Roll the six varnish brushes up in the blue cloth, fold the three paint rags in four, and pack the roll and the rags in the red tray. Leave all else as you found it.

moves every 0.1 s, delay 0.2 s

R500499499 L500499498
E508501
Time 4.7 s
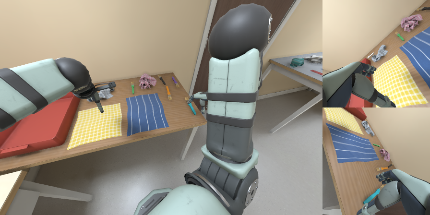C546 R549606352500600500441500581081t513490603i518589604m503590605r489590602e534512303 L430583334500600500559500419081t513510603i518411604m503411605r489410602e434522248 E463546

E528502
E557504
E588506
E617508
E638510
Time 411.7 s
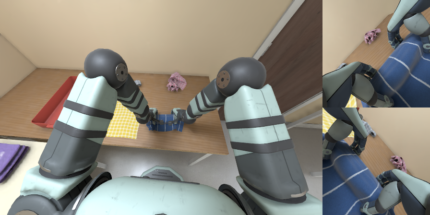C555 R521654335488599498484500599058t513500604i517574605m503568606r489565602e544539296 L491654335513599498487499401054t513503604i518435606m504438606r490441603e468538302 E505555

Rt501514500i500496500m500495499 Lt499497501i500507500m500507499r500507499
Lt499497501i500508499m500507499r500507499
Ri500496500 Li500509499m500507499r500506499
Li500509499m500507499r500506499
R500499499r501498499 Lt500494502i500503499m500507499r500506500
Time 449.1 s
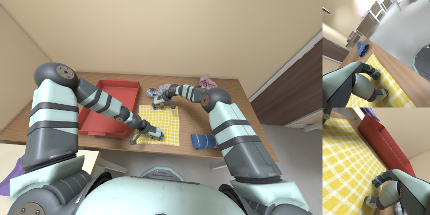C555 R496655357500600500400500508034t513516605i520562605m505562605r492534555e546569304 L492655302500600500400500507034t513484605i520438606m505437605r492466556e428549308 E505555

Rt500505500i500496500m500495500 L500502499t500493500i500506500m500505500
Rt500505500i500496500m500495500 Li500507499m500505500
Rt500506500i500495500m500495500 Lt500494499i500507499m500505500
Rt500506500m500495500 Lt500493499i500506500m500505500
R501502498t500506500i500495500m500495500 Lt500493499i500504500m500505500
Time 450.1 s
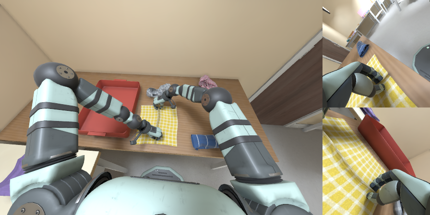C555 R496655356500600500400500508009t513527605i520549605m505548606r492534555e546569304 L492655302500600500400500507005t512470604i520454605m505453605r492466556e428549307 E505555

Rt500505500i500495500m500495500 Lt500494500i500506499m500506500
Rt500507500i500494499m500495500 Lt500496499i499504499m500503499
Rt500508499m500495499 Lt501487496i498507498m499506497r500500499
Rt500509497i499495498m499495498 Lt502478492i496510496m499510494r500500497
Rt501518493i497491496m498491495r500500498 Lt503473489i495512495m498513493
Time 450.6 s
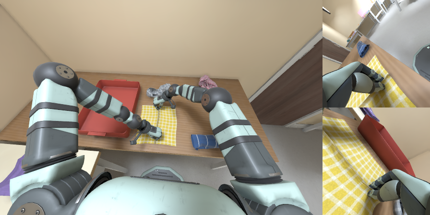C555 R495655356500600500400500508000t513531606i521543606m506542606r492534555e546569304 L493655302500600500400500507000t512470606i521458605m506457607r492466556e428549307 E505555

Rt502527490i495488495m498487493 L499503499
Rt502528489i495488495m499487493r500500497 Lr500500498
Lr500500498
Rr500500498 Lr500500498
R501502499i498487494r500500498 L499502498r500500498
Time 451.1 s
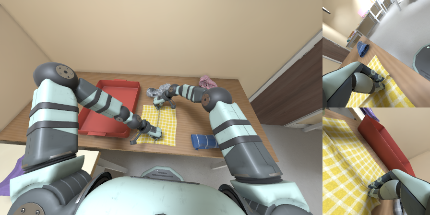C555 R496655356500600500400500508000t513532606i521541605m505541607r492534553e546569304 L492655302500600501400500507000t513469606i522460605m507457606r492466552e428549307 E505555

Rr500500498 Lr500500498
Rr500500498 Lr500499498
Rr500500498 L499503499r500499498
Rr500501498
Lr500499499
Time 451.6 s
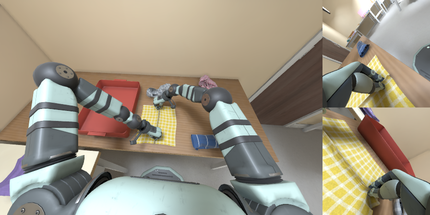C555 R496655356500600500400500508000t514532606i520542605m506541607r492534549e546569304 L492655302500600500400500507000t513469606i522460605m507457606r492465548e428549307 E505555

Rr500501499
Rr500501499 L499502498r500499499
hold
Rr500501499
L499503499
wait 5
R501503498 L499502498
hold
hold
R501501498 L499501499
R501499498 L499499499
R501496499 L499496498
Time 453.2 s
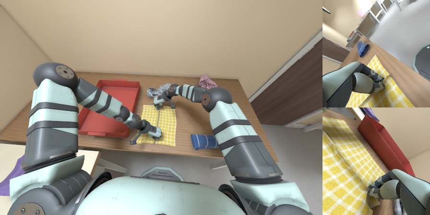C555 R496655356500600500400500508000t514532606i520542605m506541607r492536547e546569304 L492655302500600501400500507000t513469606i522460605m507457606r492464547e428549307 E505555

R501493499500499500500 L500493498
R501490499 L500491498
R501489499 L500490498
R500488499 L500489498
R500487500500500499500 L501487499499501500500
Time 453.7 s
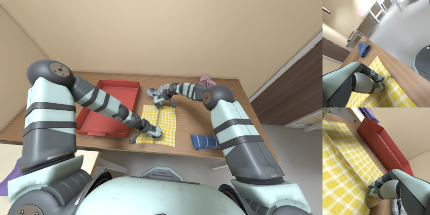C555 R496652356500600500400500508000t514532606i520542605m506541607r492536547e546566303 L492652302500600500400500507000t512469606i522460605m507457606r492464547e427547306 E505555

R501484501 L501484500
R501481502 L500481501
R501478504 L500479502
R501477504 L500477503
R501475505 L500476504
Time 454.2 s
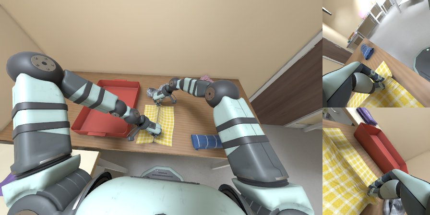C555 R496644357501600500400501508000t514532606i520542605m506541607r492536547e546561302 L492643303500600499400500508000t512469606i522460605m507457606r492464547e426540302 E505555

R501475504 L500476504
R501476504 L500477503
R501478503 L500478501
R501479502 L500480501
R501479502 L500481501
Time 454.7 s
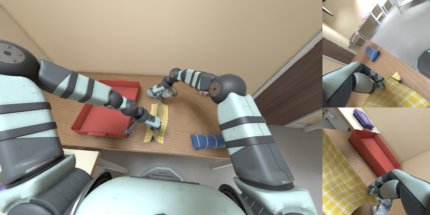C555 R496631360501600500400501507000t514532606i520542605m506541607r492536547e547555302 L492631305500600499400500508000t512469606i522461605m507457606r492464547e423530296 E505555

R501481501 L500482500
R501482501 L500482500
R501483501 L500483500
R501485500 L500486500
R501491500 L500492499
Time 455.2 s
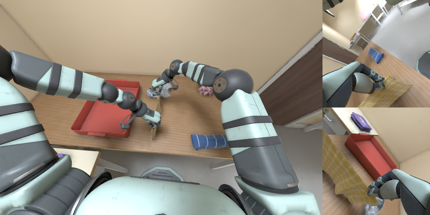C555 R495621361501600500400501508000t514532606i520542605m506541607r492536547e548550300 L491621306500600499400500508000t512469606i522461605m507457606r492464547e421524289 E505555

hold
R501499499
hold
hold
R501500499
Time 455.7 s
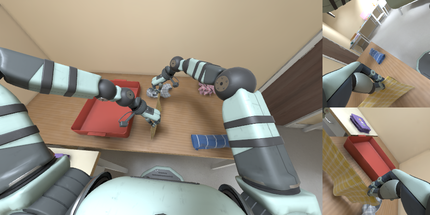C555 R495618361500600500400500508000t514532606i520542605m506541607r492536547e548548300 L491618307500600499400500508000t512469606i522461605m507457606r492464547e420522287 E505555

hold
hold
hold
hold
hold
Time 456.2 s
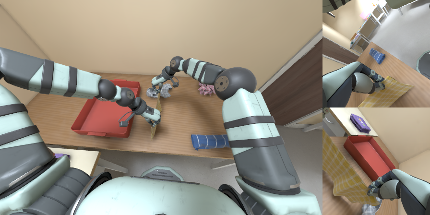C555 R495618361500600500400500508000t514532606i520542605m506541607r492536547e548548300 L491618307500600499400500508000t512469606i522461605m507457606r492464547e420522287 E505555

hold
R498503500500500501500 L497504500501500501500
R495507502 L495509502501500502500
R495510502501500502500 L495511502501500502500
R498511501 L498512501501500503500
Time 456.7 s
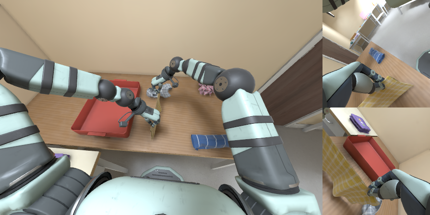C555 R494619362500600499400500508000t514532606i520542605m506541607r492536547e548549300 L490619307499600500400499508000t512469606i522461605m507457606r492464547e420522287 E505555

R503512500501500503500 L503513499500500504500
R507512499501500504500 L507514498500500505500
R512513498500500504500 L511514498501499506500
R514514498500500505500 L514515498501500507500e525505514
R514515498501500505500 L514516498501500507500
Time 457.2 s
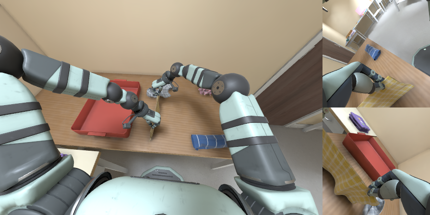C555 R495625362495600501400495508000t514532606i520542605m506541607r492536547e549554301 L491626308492600501401492508000t512469606i522461605m507457607r492464547e425523291 E505555

R513515498501500505500 L514516497501500507500
R514515498500500505500 L514516497501500507500
R514515498500500505500 L514516497501500507500
R514515498501500505500 L515516498501500507500
R515514498501500505500 L515515497500500507500
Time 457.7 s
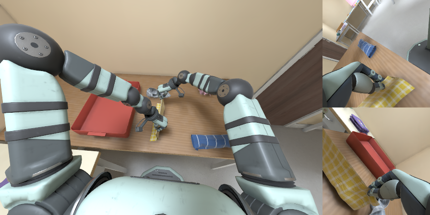C555 R502634362486599501401486508000t514532606i520542605m506541607r492536547e555559303 L497634307479598502403479508000t512469606i522461605m507457607r492464547e440525297 E505555

R515514498501500505500 L515515497500500507500
R515513498501500505500 L515515497501500507500
R515512498501500505500 L515515497501500507500
R514512498500500505500 L515513497501500507500
R514511498500500505500 L515513497501500507500
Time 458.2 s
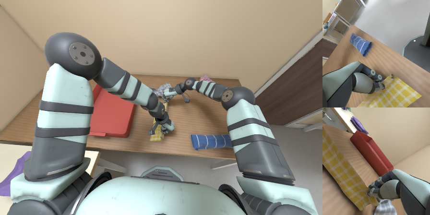C555 R509642361476597502403476508000t514532606i520542605m506541607r492536547e562567303 L504642307466594503406466507000t512469606i522461605m507457607r492464547e456529300 E505555

R514511498501500504500 L514512497501500506500
R512509498501500504500 L513510497500500505500
R511507498500500504500 L512509497500500505500
R511506498501500503500 L512508497500500504500e517513500
R511506498501500502500 L511508497501500503500e512514502
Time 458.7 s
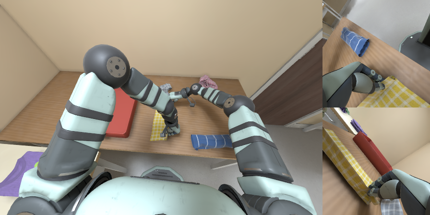C555 R516648361468595502406468508000t514532606i520542605m506541607r492536547e568577302 L511648306455589504411455507000t512469606i522461605m507457607r492464547e471535299 E505555

R509505498 L510507497501500502500e509513503
R508504498500500502500 L509506497500500502500e509512502
R508503498 L509505497500500502500e508512502
R508503498501500501500 L509504497500500502500e507512502
R507502498501500502500 L507503498500500502500e507512502
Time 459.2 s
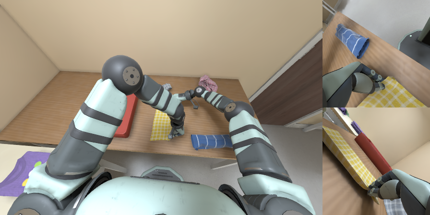C555 R521651360464593503407464508000t514532606i520542605m506541607r492536547e572583300 L517651306450586504414449506000t512469606i522461605m507457607r492464547e477540299 E505555

R506501498 L506503498500500502500e506510501
R504500498 L504502497e504507501
hold
hold
R498498499
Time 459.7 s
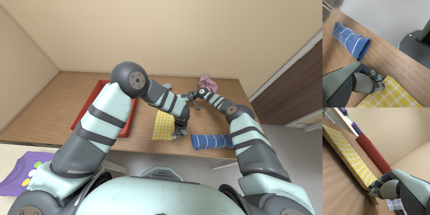C555 R525653360463593503408463508000t514532606i520542605m506541607r492536547e573587299 L520653306447585504416447506000t512469606i522461605m507457607r492464547e480544300 E505555

Rt501527489 Li495509496
Rt501519493i498493497m499494495r500499502 L500500498t502482493i497504498m497507495r500500502
Rt499503498i500507501m500506498r500499504 L500500498500501500500t501496497i499494500m498497497r500502505e498505503
Rt499492498i500513500m500514498r500497506 Lt501507499i498485501m499489499r500501506
Rt498489498i500514500m499514499r500498507 Lt501509499i499483501m499487499
Rt498488499i499510499m499511500r500499505 Lt501510500i499487500r500501504
Rt499494500i499504500m500504501 Lt500504500i499495499m500496500r500501503
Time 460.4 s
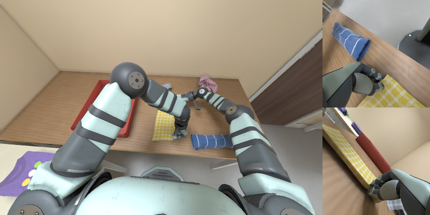C555 R525653360463593503408463508002t514533605i521548606m506547605r492535551e573587299 L520653305447584504416446507002t512469604i521455605m506453605r492466551e479545300 E505555

Rt500498500 Li499500499
Ri500499500m500499500 Li500501500
hold
R500498498 L500499499e498504503
Le497505504
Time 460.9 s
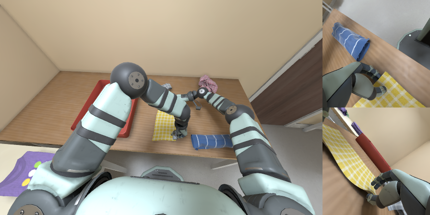C555 R525653360463593503408462507022t512522604i520556606m505556605r492534556e573587299 L520653305447584504416447507021t512477604i520444605m506444605r492466555e480545300 E505555

R501498498t500501500 L501499499
R502497497 L503497500
R504494497 L505495499e500503501
R506490498 L506491498e498503502
R507487498500499499500 L506487498500500499500e497499501
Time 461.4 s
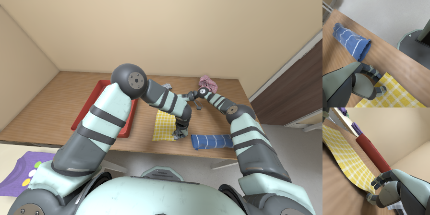C555 R526652360463593503408462507021t513523604i520556605m505556605r492534556e574586299 L522652306447584504416447507020t512477604i520444605m506444605r492466555e479546301 E505555

R503484498500499495500 L503485499500500495500
R498483497499500490500 L499483499499500490500
R493480498499500487500 L495480499499500486500
R493479498499500486500 L493479499499500486500
R496486498499500491500 L495486499499500491500e480491502
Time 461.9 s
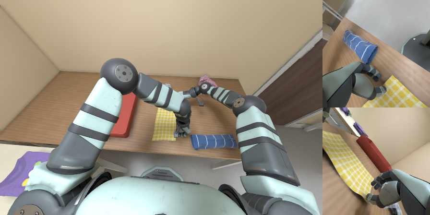C555 R528645360472596502404472507020t513523604i520556605m505556605r492534556e575575300 L523645305456590504411456507020t512477604i520444605m506444605r492466555e473544303 E505555

L499495499
hold
hold
hold
hold
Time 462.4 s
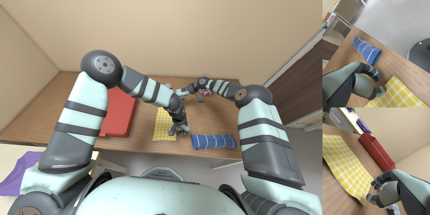C555 R527640360482598501402482507020t513523604i520556605m505556605r492534556e571564301 L523640305466594503406466507020t512477604i520444605m506444605r492466555e464540304 E505555

R497498498 L497499499
R497498498 L497499499
R497499498
L498500499
hold
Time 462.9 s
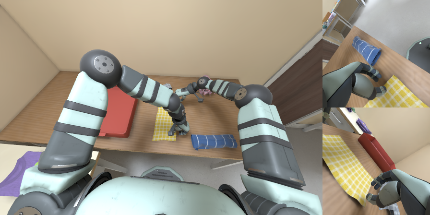C555 R527640360482598501402482507020t513523604i520556605m505556605r492534556e571564301 L523640305466594503406465507020t512477604i520444605m506444605r492466555e464539304 E505555

hold
R501497496500504498500t500498500i500502500m500502500 L491498501501496497500t500502500i500498500m500498500
R502496493499509497500t500494500i500505500m500505500 L483496504502491495500t500505500i500495500m500495500
R501495492499510497500t500493500i500506500m500506500 L478495506502489494500t500507500i500494500m500494500
R501496491499511497500m500505500 L477496507501488493500i500495500
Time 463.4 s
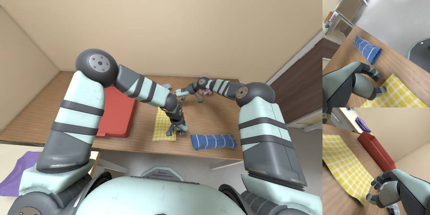C555 R527640359484599502402484512022t512522604i520557605m505557605r492534556e570561301 L520640306468595502405468503022t512478604i520443605m506443605r492466555e461539304 E505555

R502496491499512496500 L477496508501488492500
R502497491499512496500i500501500 L477496508502487492500
R501497490498512496500 L477497508502486492500
R502497490498513496500 L478497509502486492500
R501498490499514496500e496483494 L480498510502486492500e465510498
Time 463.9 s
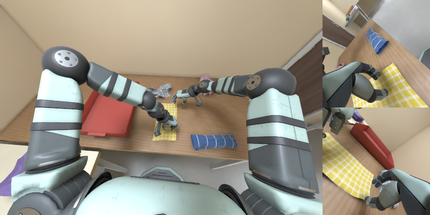C555 R529638355491600502406491533034t512516604i520562605m505563605r492534556e569547298 L508638310481598499404482479034t512484604i520437605m506438605r492466555e443538305 E505555

R500499489499514496500e495484494 L482498510502485492500
R499499488498514496500e492485494 L485499509502485492500
R499499488498515496500 L487499510502484492500
R500500489498516499500 L490500510501483494500
R499500489499517501500 L492501510499483497500
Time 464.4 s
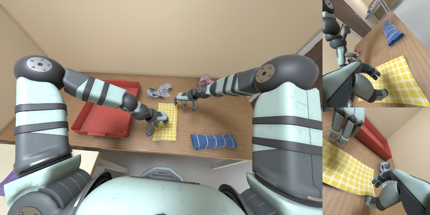C555 R530638349499600501418499557034t512516604i520562605m505563605r492534556e566537294 L499637316497600499412497452034t512484604i520437605m506438605r492466555e425542304 E505555

R499501488499518502500 L494502511499483498500
R498503487499518503500 L495502512499483498500
R497503488499518503500 L494503511499483498500
R496504488499517502500 L494504511499483498500
R495505488499517502500 L495505511499484498500
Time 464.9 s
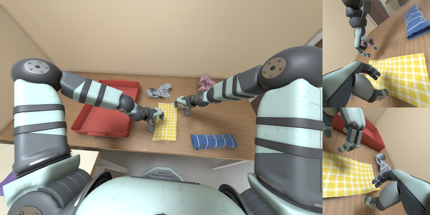C555 R529639343496600499442499581034t512516604i520562605m505563605r492534556e563532292 L495638323504600498433502426034t512484604i520437605m506438605r492466555e422544303 E505555

R495505488499517502500 L496505511498484498500
R495505489499516502500 L498505510498485498500
R495506489499515502500 L498505510499486498500
R495506489499514502500 L499506510499486499500
R494506489499514502500 L499506509499487499500e511508506
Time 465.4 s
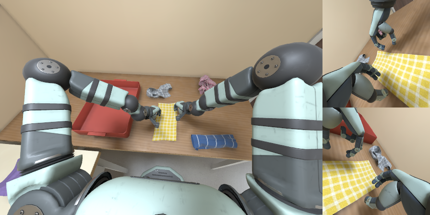C555 R526641337492600499470498595034t512516604i520562605m505563605r492534556e558530291 L493641330509600497458501409034t512484604i520437605m506438605r492466555e427545305 E505555

R494507490499513502500 L500505508500488498500
R495506491499511501500 L499505508500489498500
R497503494499507501500 L500503505500493500500
hold
L501499498500500500500
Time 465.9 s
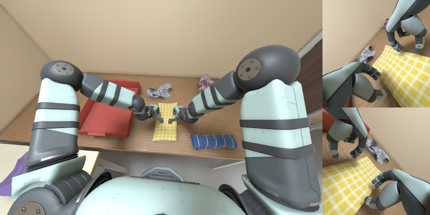C555 R523645332488599500493500600034t512516604i520562605m505563605r492534556e551532292 L493645335512599498479501402034t512484604i520437605m506438605r492466555e432548308 E505555

hold
hold
hold
R501500499 L501500500
R502500500 L502500500
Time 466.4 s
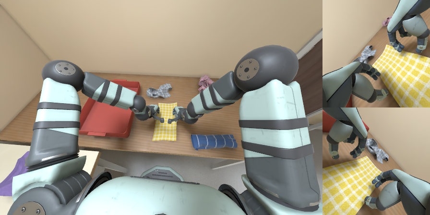C555 R523645332488599500494500600034t512516604i520562605m505563605r492534556e550532293 L493645335512599498480500402034t512484604i520437605m506438605r492466555e433548308 E505555

L502499499
hold
hold
R500504499 L502504498500501500500
R501508499500499500500 L504509497
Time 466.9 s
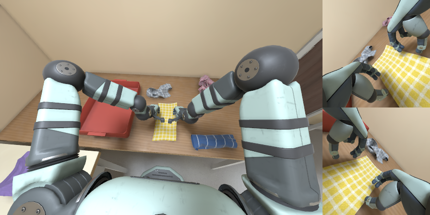C555 R523645333488599500494500600034t512516604i520562605m505563605r492534556e550532293 L493645335512599498480500402034t512484604i520437605m506438605r492466555e433548308 E505555

R501510500 L505511497500501500500
R500509500500499500500 L505510497500502500500
R500509500 L504510497
R500509500 L503509497500501500500
L502505498
